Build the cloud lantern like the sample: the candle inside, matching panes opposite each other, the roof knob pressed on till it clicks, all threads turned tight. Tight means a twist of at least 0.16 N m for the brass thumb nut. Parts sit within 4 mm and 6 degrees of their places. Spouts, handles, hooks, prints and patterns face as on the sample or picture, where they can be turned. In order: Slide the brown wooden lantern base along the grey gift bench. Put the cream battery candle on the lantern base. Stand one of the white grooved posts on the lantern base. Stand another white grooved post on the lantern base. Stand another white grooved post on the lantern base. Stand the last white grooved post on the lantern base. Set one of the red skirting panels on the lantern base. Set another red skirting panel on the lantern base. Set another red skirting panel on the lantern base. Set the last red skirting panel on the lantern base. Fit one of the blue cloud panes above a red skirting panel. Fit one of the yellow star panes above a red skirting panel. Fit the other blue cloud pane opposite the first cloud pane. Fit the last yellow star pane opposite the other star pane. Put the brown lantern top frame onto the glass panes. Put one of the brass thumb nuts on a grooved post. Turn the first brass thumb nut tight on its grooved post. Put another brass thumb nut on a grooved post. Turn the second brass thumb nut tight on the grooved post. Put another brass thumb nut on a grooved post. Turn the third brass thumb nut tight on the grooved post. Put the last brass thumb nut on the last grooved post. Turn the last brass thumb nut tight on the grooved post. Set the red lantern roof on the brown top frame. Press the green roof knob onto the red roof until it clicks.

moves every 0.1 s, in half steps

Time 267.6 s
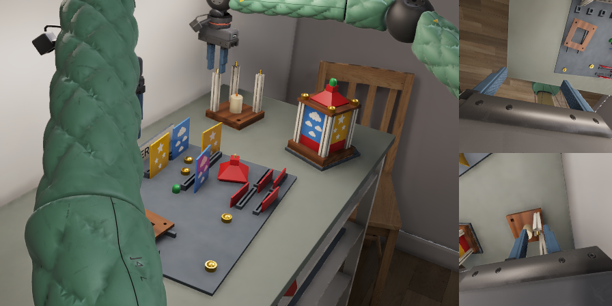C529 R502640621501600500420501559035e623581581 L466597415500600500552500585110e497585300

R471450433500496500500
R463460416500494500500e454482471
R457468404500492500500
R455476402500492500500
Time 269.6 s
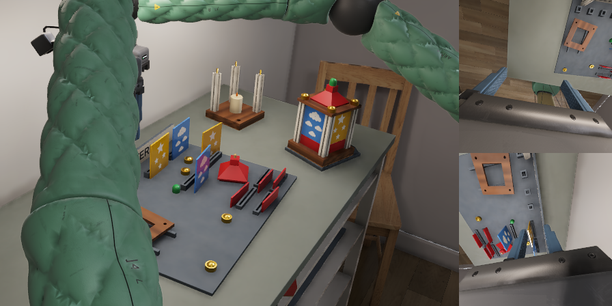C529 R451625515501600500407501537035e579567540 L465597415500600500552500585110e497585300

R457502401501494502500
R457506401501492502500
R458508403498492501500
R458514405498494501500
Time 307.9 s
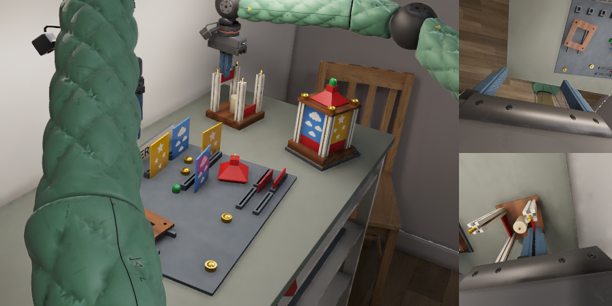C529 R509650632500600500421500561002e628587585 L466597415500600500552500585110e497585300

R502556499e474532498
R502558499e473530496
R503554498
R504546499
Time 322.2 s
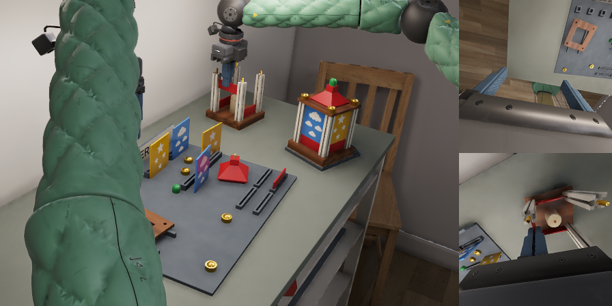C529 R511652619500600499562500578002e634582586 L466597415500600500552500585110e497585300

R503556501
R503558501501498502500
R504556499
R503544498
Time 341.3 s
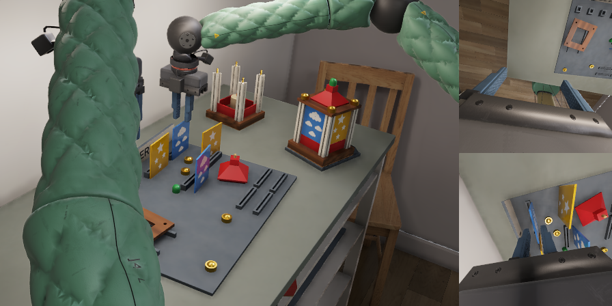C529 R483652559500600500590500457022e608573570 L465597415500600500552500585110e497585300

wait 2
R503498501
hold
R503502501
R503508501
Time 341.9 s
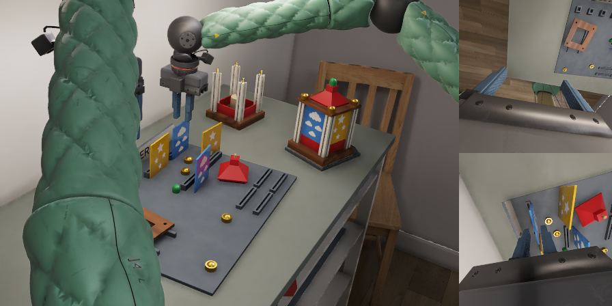C529 R483652560500600500590500457022e609573570 L465597415500600500552500585110e497585300

R503520501
R503534501
R503544501
R503546501
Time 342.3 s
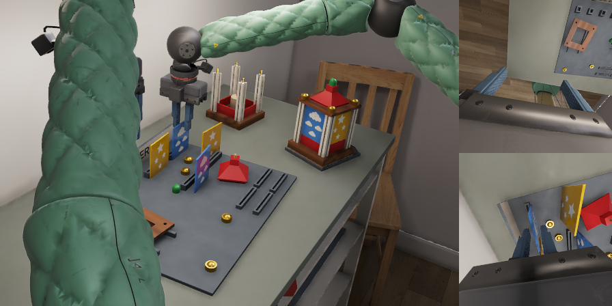C529 R483660560500600500590500457022e607576571 L465597415500600500552500585110e497585300

R503538501
R503526501
R503514501
hold
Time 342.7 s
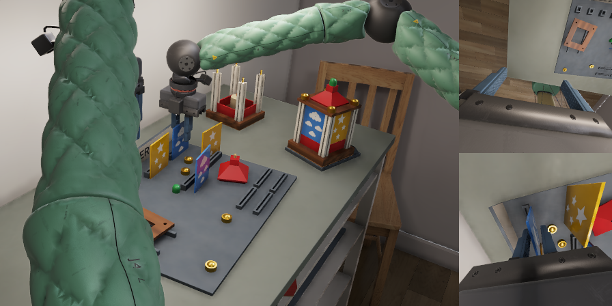C529 R483667560500600500590500457022e607579572 L465597415500600500552500585110e497585300

hold
R503496501500500500478
hold
hold
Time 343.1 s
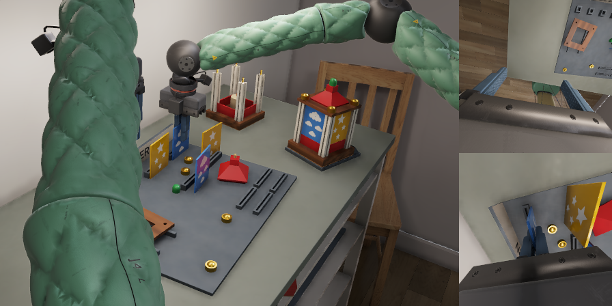C529 R483666560500600500590500457003e606579572 L465597414500600500552500585110e497585300

hold
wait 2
R503488501
R504476502
R506454506501502502500
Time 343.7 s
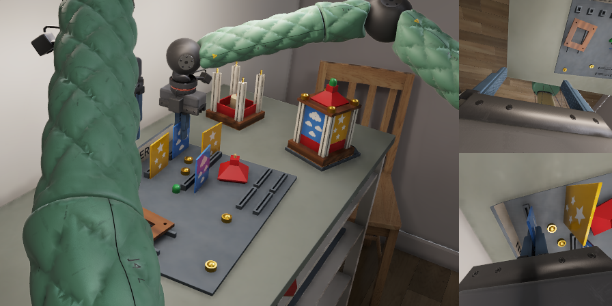C529 R483665560500600500590500457003e607578572 L465597415500600500552500585110e497585300

R509436513
R514422527498504501500e504482495
R519418543496506501500e509484499
R524422556496506501500e514490503
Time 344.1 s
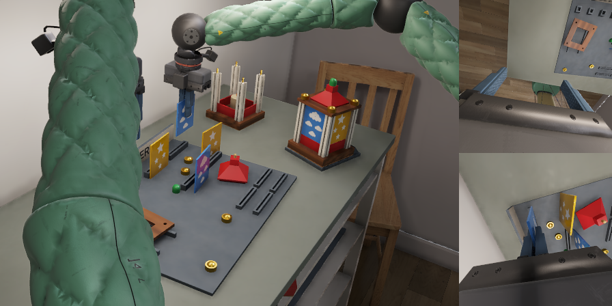C529 R486649565500600499589500454003e612572572 L466597414500600500552500585110e497585300

R527428569498506501500
R530438574498506501500
R533444577498506501500
R535448580498506501500
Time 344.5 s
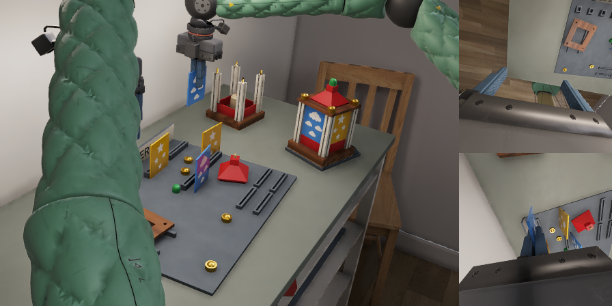C529 R491636581499600497587500450003e620570575 L465597415500600500552500585110e497585300

R536452585498506501500
R536456589498506501500
R535460587498506501500
R536464589498506501500e498510504
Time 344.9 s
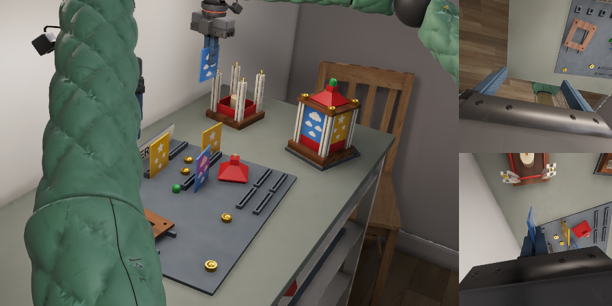C529 R498626600498600495584500446003e625570578 L465597415500600500552500585110e497586300

R537468591498506501500e496510501
R539472590499506503500
R539478590499506503500
R536490589498508501500
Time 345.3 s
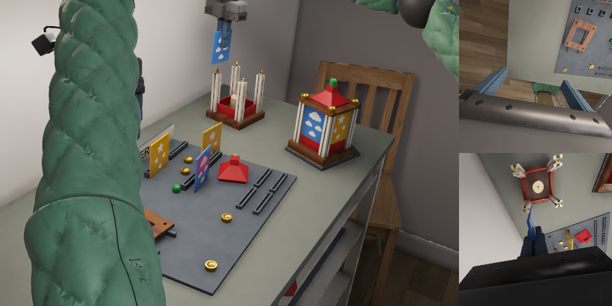C529 R506621620496600494582500443003e629571580 L465597415500600500552500585110e497585300

R533504581498506501500
R525520563498504501500
R518528541500504500500
R511526519
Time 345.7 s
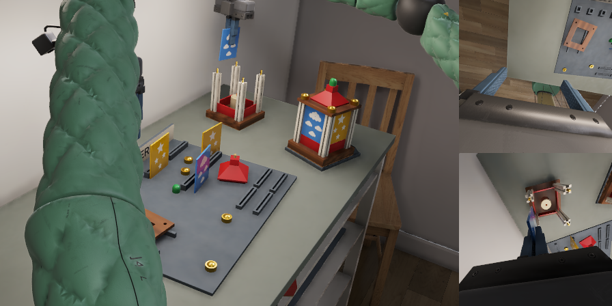C529 R511625634495600493579499439003e629576582 L466597415500600500552500585110e497585300

R505518504
R502508496501500502500
hold
hold
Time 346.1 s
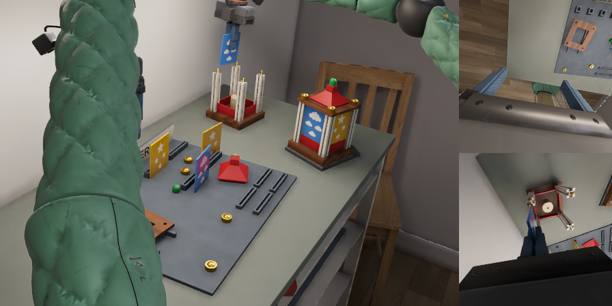C529 R512628635495600493579500439003e630577583 L466597415500600500552500585110e497585300

hold
hold
hold
R503496498
hold
R503496498
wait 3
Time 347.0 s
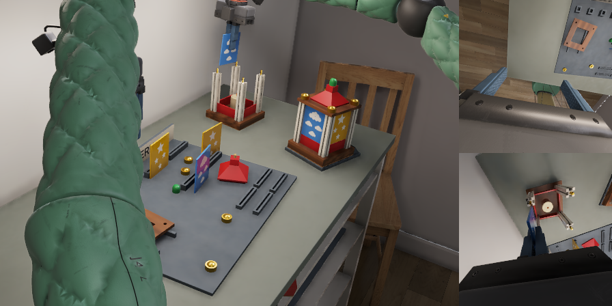C529 R512628635495600493579500439003e630577583 L466597415500600500552500585110e497585300

R502500499
R502506499
R502508499
R502508499
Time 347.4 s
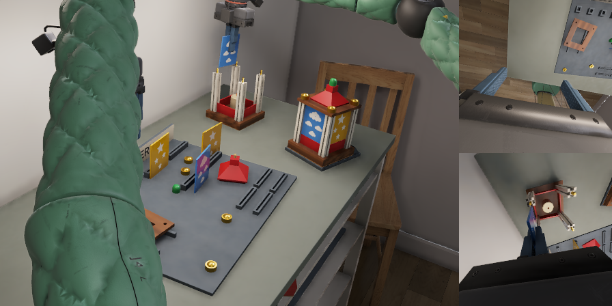C529 R511630635495600493579500439003e630578583 L466597415500600500552500585110e497585300

R501508497
R502508496
R503508498
R504506499
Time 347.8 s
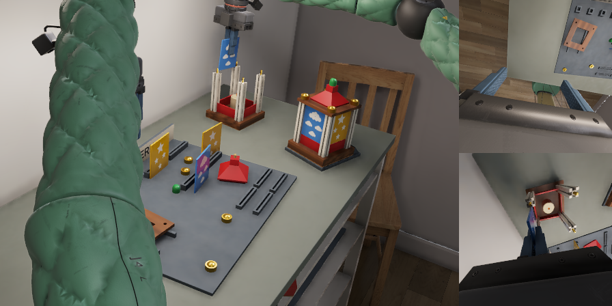C529 R511632634495600493579500439003e630579583 L466597415500600500552500585110e497585300

R503504501
R504504502
R504504499
R503506498502500499500
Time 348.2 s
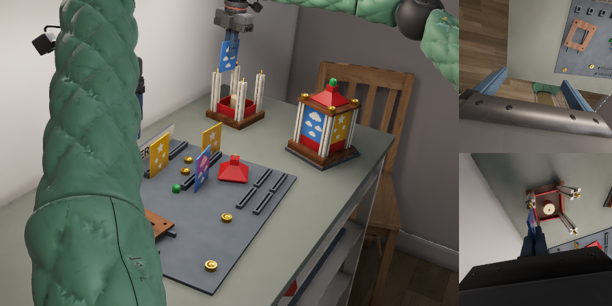C529 R511634635495600493579500439003e630579584 L466597415500600500552500585110e497585300

R502506496505500497500
R499506496507500496500
R499506496507500496500
R499506496506500494500
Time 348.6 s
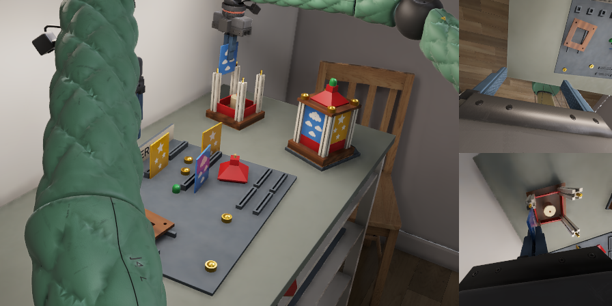C529 R511636634499600498579500439003e628579583 L466597415500600500552500585110e497585300

R502504496504500495500
R502502496503500498500
hold
hold
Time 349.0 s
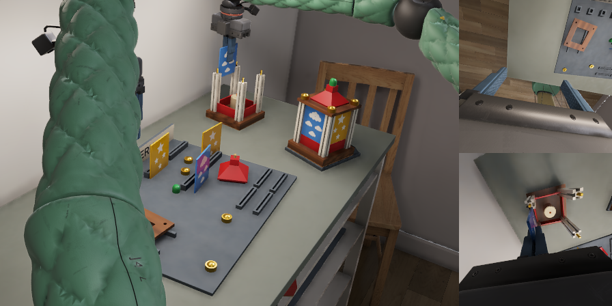C529 R511637634500600500579500439003e628578583 L466597415500600500552500585110e497585300

R504504499
R503514498
R503528498e473520496
R504542499e474524498
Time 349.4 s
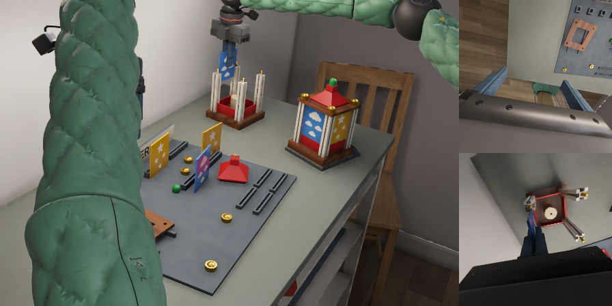C529 R511642634500600500579500439003e628579583 L466597415500600500552500585110e497585300

R504552499
R504554499
R504544499
R504536499
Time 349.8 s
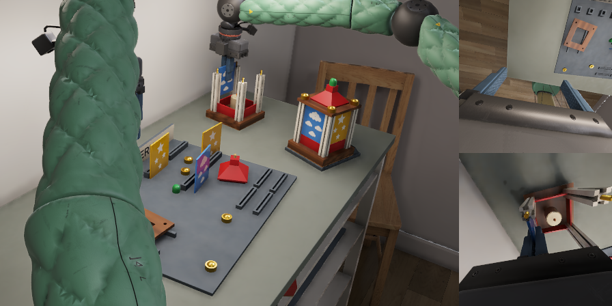C529 R511653634500600500579500439003e628584584 L465597415500600500552500585110e497585300

R503524498
R503512498
hold
hold
R504498499500500500512
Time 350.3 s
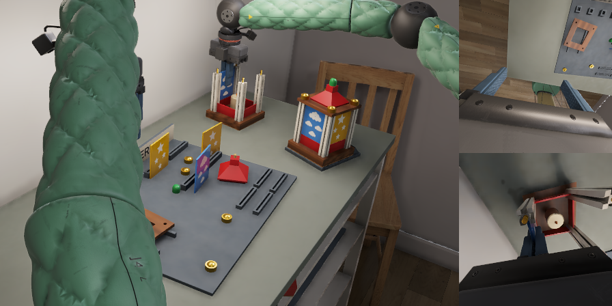C529 R511656634500600500579500439003e628585585 L466597415500600500552500585110e497585300

hold
hold
hold
R502498499
hold
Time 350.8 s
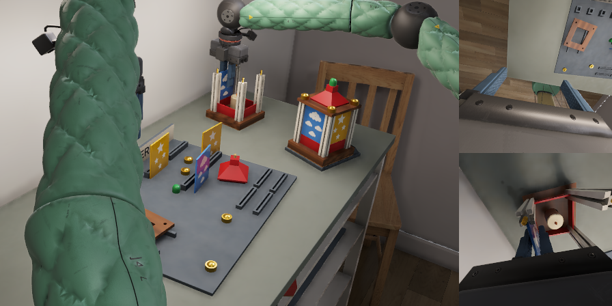C529 R511656634500600500579500439015e629586585 L466597415500600500552500585110e497585300

hold
hold
R503486498
R503474498
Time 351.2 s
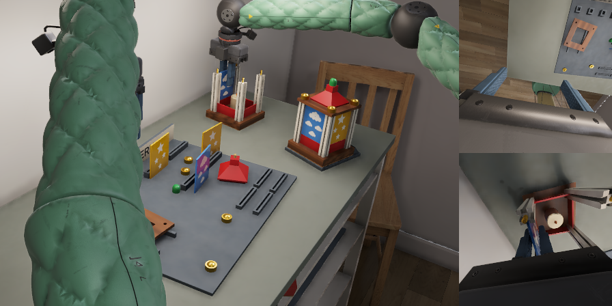C529 R511655634500600500579500439015e629585585 L465597415500600500552500585110e497585300

R503452501
R503430498
R502412489
R502406477500500500507
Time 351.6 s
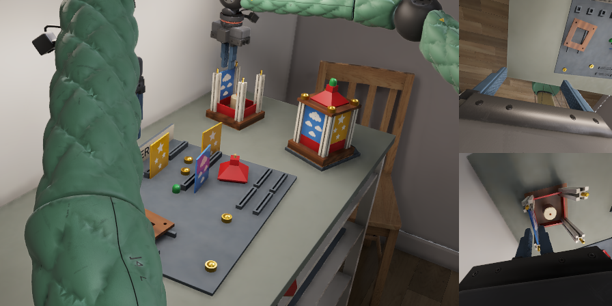C529 R511639632500600500579500439015e629580583 L466597415500600500552500585110e497585300

R498412458500498500500e481466479
R496430437
R493450418500498500500
R492472406500498500500
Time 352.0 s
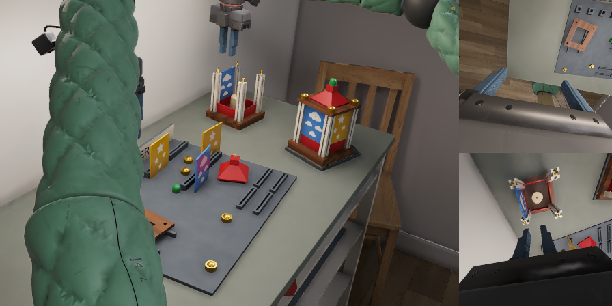C529 R509626617500600500580500440022e632571581 L466597415500600500552500585110e497585300

R493492401500498500500
R492504399
R492514399498498501500e484492491
R493522401498496501500
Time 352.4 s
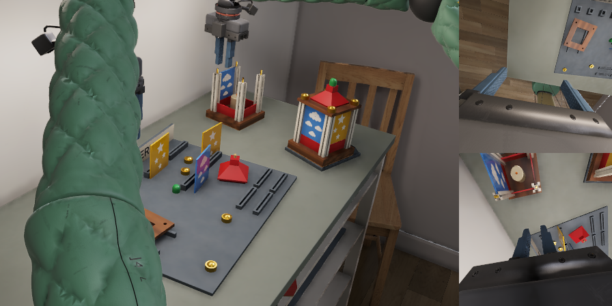C529 R507628595500600501581501441022e634566580 L465597415500600500552500585110e497585300

R493528401
R492532399
R493536404499498498500
R493540408499496498500
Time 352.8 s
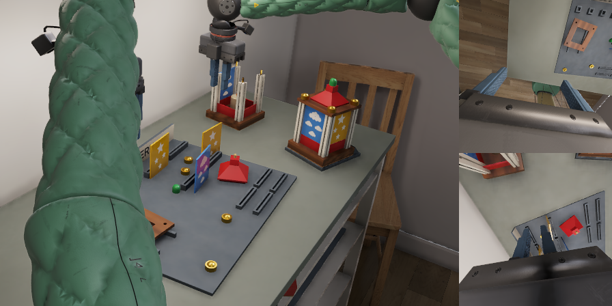C529 R505636573501600500582500443022e632565578 L465597415500600500552500585110e497585300

R494546412e463508489
R495550421498498501500e462510490
R496548437
R500544457
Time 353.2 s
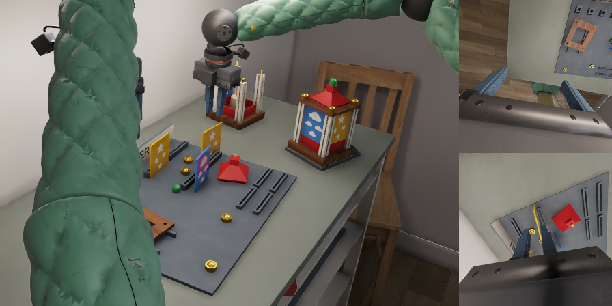C529 R503647558500600500583500444022e627566577 L465597414500600500552500585110e497585300

R503536479
R503522493
R503508501
hold
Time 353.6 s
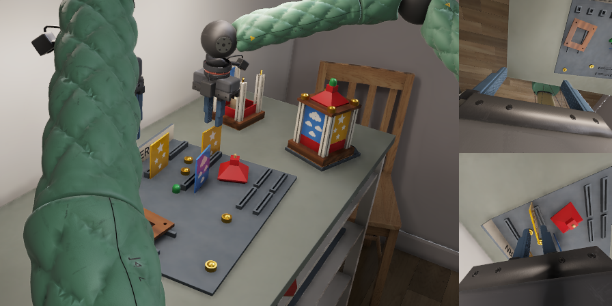C529 R503652556500600500583500444022e626568577 L465597415500600500552500585110e497585300

hold
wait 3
R502498503
hold
hold
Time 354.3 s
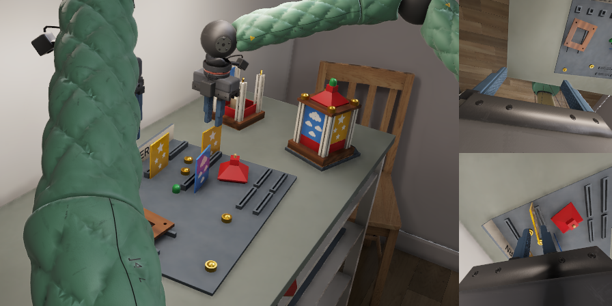C529 R503652556500600500583500444022e626568577 L465597415500600500552500585110e497585300

hold
R503504501
R503514501
R503528501500498500500
R503540501
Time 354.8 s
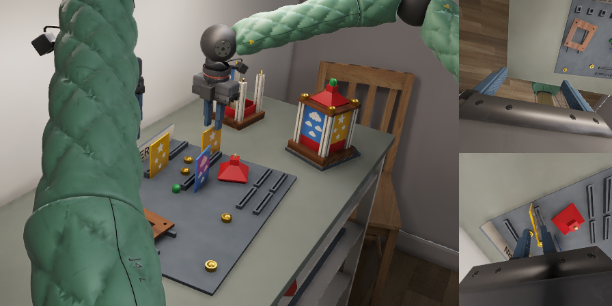C529 R503655556500600500583500445022e625569578 L465597414500600500552500585110e497585300

R501546502
R501544502
R503534501
R503520501
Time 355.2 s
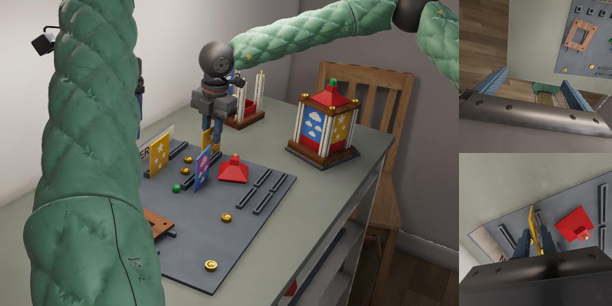C529 R503665557500600500583500445022e623574579 L465597415500600500552500585110e497585300

R504508499
R504500499
hold
R503496501500500500478
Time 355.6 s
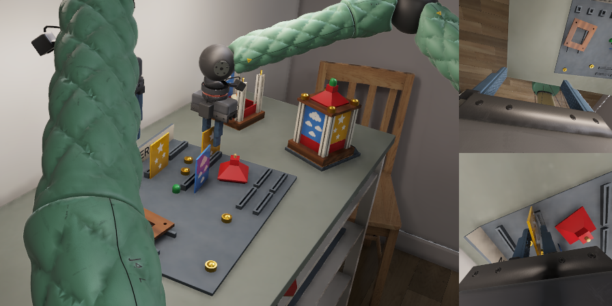C529 R503666556500600500583500445022e623574579 L465597414500600500552500585110e497585300

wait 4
R503498501
hold
hold
R503488501
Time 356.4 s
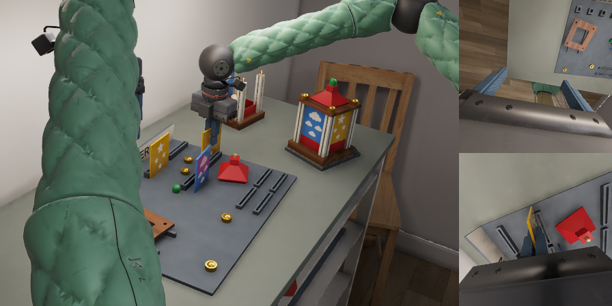C529 R503666556500600500583500445003e623574579 L465597415500600500552500585110e497585300

R504476502e490496492
R504456507501494502500e496490493
R505440511498486501500e501492497
R507428522498476501500
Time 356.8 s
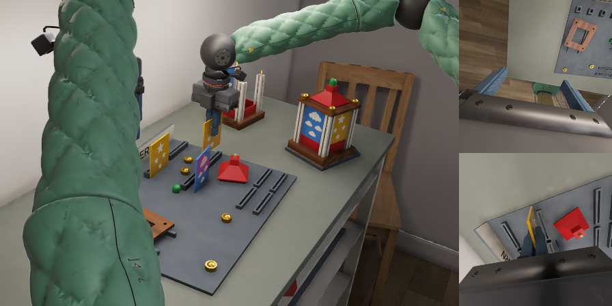C529 R503658558500600500586500449003e625571578 L465597415500600500552500585110e497585300

R514430534498470501500
R517434546498466501500
R518440555498466501500
R519444560498466501500
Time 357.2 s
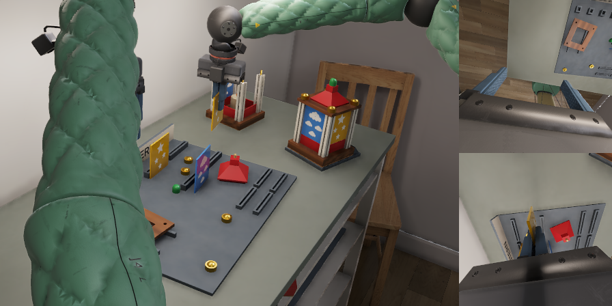C529 R506644567499600498596500472003e632570581 L466597415500600500552500585110e497585300

R522448565498464501500
R523454566497464499500
R523456566497464499500e502508503
R524460571500466500500
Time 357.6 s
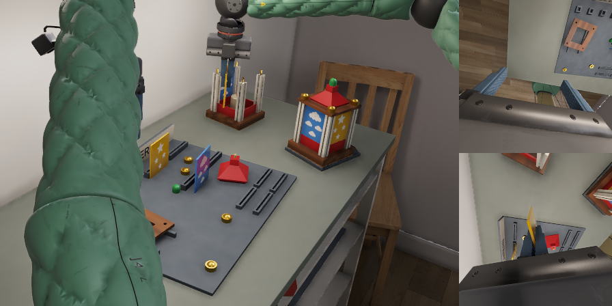C529 R510634582500600496600500499003e638571583 L465597415500600500552500585110e497585300

R523460574500466500500
R525464572497464499500
R525468572497464499500
R524470575500466500500
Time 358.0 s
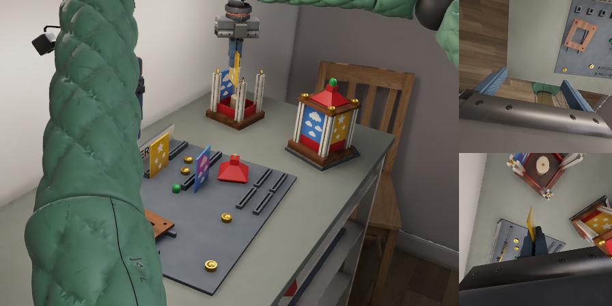C529 R516626600502600495596500529003e642574585 L465597415500600500552500585110e497586300

R524472575500466500500
R526472574500464500500e483510500
R527476576499464498500e476508497
R526480577499464498500
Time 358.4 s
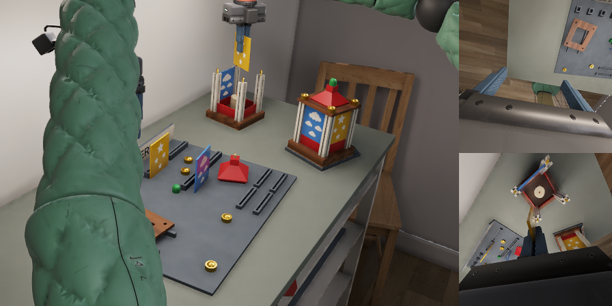C529 R520621615504600494586500551003e642574586 L466597415500600500552500585110e497585300

R526486577499464498500
R523496574500466500500
R523506569500466500500
R521518556499470498500
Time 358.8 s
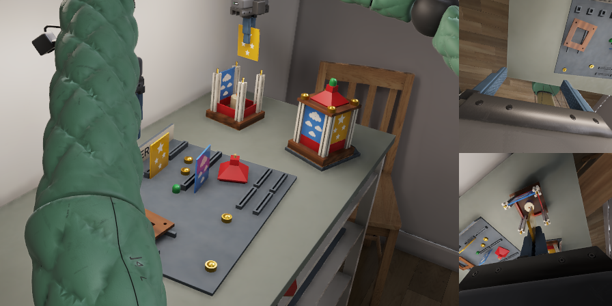C529 R525621632506600494569500572003e640578586 L466597415500600500552500585110e497585300

R515528536499478498500
R508526519500488500500
R505518504
R503508498
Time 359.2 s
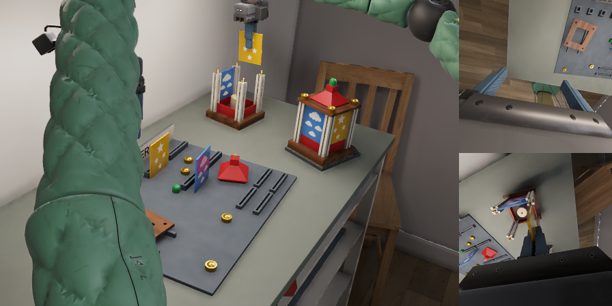C529 R527627637507600494562500579003e639581587 L466597415500600500552500585110e497585300

R502500496
hold
hold
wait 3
R502496496
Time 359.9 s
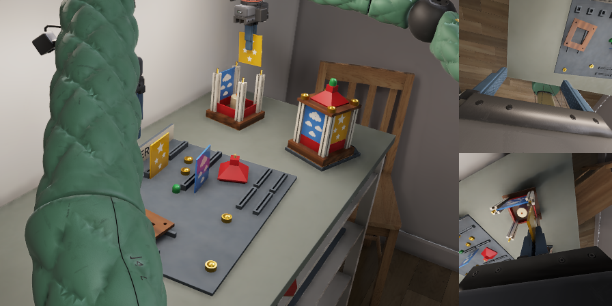C529 R527627637507600494562500579003e639581587 L466597415500600500552500585110e497585300

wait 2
R502496499
hold
R502500499
R502504499
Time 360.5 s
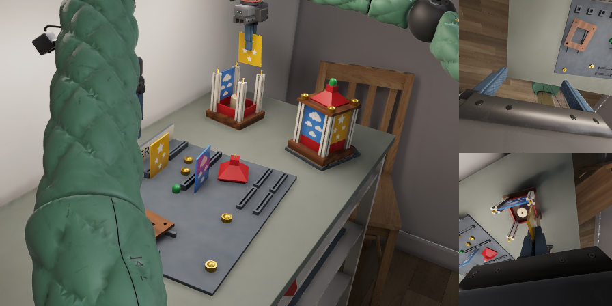C529 R527628637507600494562500579003e639581587 L466597415500600500552500585110e497585300

R501506497
R501506497
R502508499
R503508498
